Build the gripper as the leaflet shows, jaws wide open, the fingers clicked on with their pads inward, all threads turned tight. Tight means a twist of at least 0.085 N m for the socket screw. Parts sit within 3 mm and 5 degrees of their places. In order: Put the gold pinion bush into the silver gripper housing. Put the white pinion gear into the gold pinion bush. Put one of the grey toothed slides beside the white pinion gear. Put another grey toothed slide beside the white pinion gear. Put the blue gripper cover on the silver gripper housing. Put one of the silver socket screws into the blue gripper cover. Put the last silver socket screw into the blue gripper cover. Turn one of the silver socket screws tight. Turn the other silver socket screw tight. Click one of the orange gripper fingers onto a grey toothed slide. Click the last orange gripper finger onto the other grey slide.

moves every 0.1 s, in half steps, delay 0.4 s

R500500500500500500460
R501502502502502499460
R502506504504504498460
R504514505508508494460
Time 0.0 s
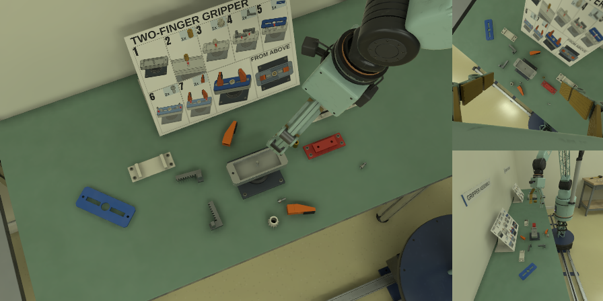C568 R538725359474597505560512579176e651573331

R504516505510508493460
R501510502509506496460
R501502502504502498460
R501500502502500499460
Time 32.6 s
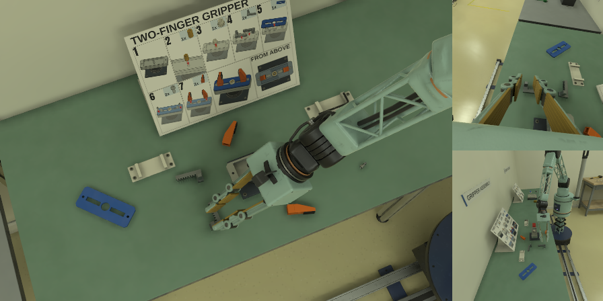C568 R496787323435571472461500592034e609624339

hold
hold
R497508499
R495516498
R491528495
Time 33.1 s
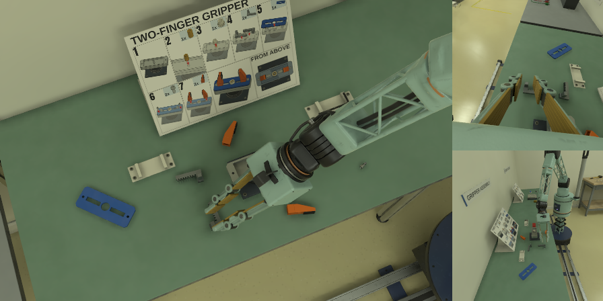C568 R496787323435570471459500591034e608625340

R488532495
R488532495
R492526497
R495516498
R497508499
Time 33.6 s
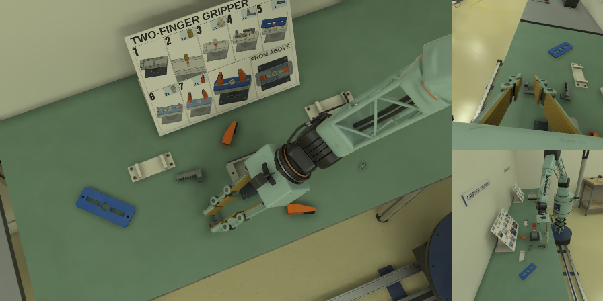C568 R495791323435570471459500591034e605629340

R497504499
hold
hold
R503500501498500501466
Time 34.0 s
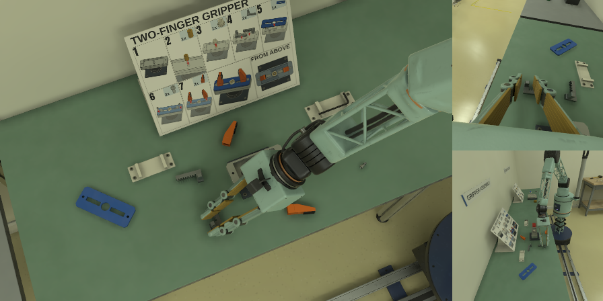C568 R493796322435570471459500591034e602633340

hold
R500500500500500500500
hold
hold
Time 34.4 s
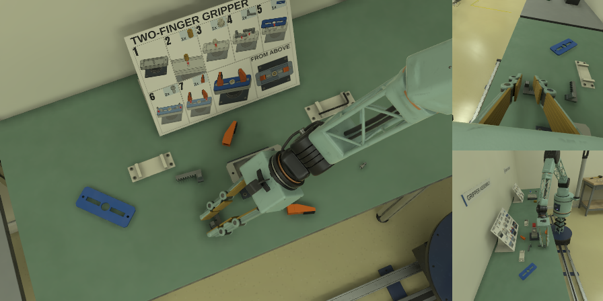C568 R493797322435570471459500591034e602633340

hold
hold
R501494502
R501486502499502498500
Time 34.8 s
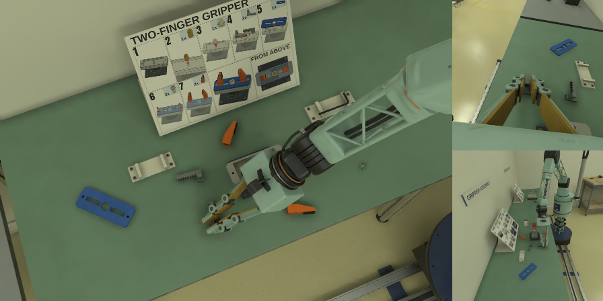C568 R493796322435570471459500591012e602633340

R503470505500506496500
R504454509499512494500
R509438514499518489500
R511432517498524487500
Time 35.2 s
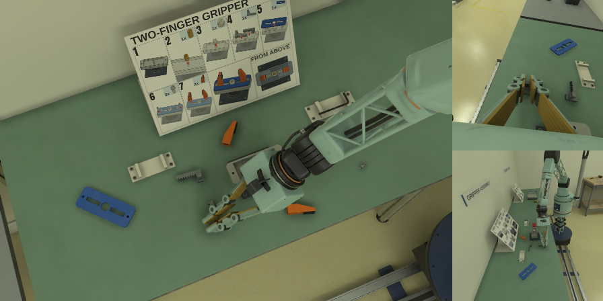C568 R493796322435570471459500591011e602633340

R510434520500528487500
R511438522500530487500
R511446522500532487500
R511452522501534488500
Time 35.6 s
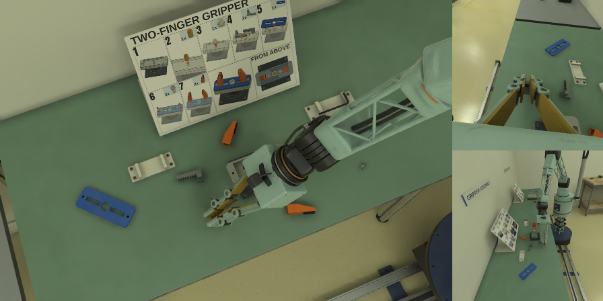C568 R494787324435572475467503594011e608625338

R510462520501532488500
R510468520499532489500
R511472522500534491500
R508476521501534493500
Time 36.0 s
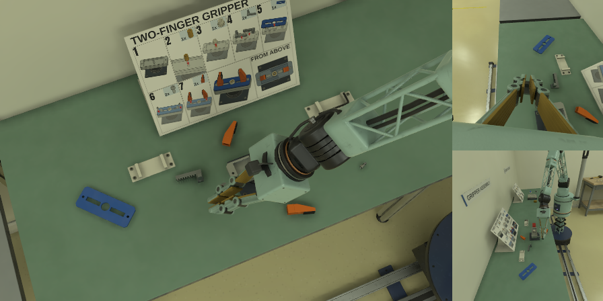C568 R497773329439578489492507599011e619611332

R511480519505534493500
R506478522508534494500
R511484522507536496500
R512488521507536496500
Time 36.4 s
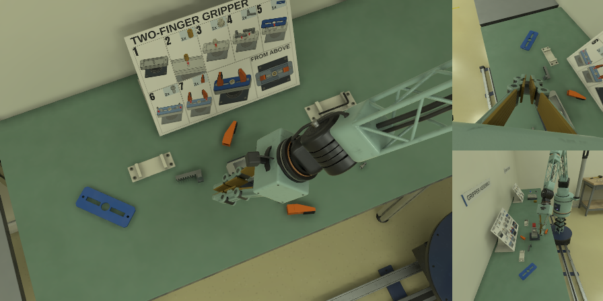C568 R499768333443582500513508599011e622607329

R507490519506534499500
R510492520508534498500
R509498518507534501500
R511500517508534503500
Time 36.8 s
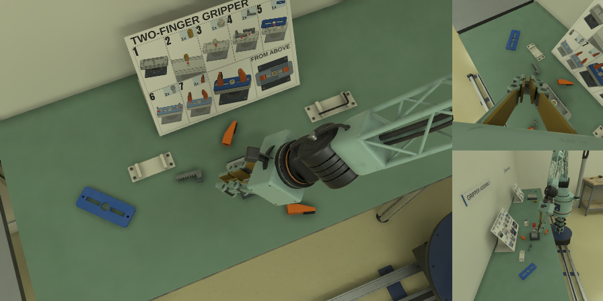C568 R502764337449584516537505593011e624605324

R510506520511534504500
R511510519511534504500
R511516517512534505500
R511520519513532505500
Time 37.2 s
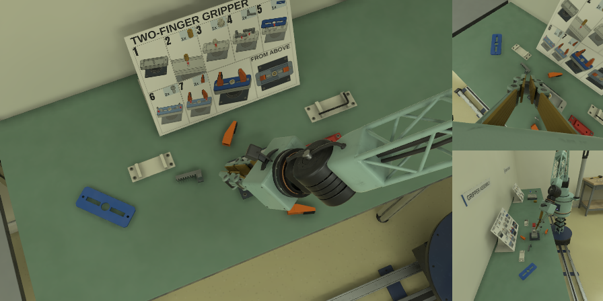C568 R504762342454583531558502581011e623606319

R509528518514532506500
R511532517515532508500
R510534515514528506500
R509532514512522505500
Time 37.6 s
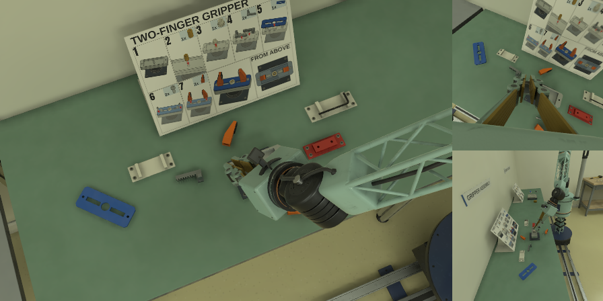C568 R506764346461580546577500564011e619610314

R504526509509516505500
R503518505506510504500
R504508503
hold
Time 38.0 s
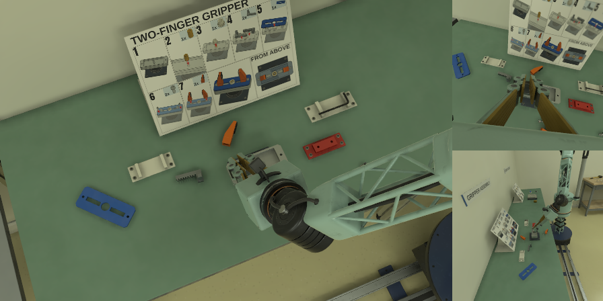C568 R508770350469574560589499546011e612619308

R502502499500500500500
hold
R500500500
hold
